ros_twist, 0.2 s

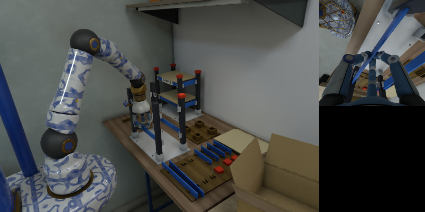R 454 178 110, 1 -2 -100, 100 1 1, 2, tips 0 -10 146, 6 6 145, -7 6 145. Base. Camera 23 -728 649, 47 79 -40, 84 -53 -7

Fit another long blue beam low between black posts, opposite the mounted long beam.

twist: {linear: {x: -0.001, y: 0.000, z: -0.046}, angular: {x: 0.00, y: 0.00, z: 0.00}}
gripper: {position: 0.000}
thumb: {thumb_x: 0.000, thumb_y: 0.000, thumb_z: 0.000}
index: {index_x: 0.000, index_y: 0.000, index_z: 0.000}
middle: {middle_x: 0.000, middle_y: 0.000, middle_z: 0.000}
cmd_vel: {linear: {x: 0.000, y: 0.000}, angular: {z: 0.00}}
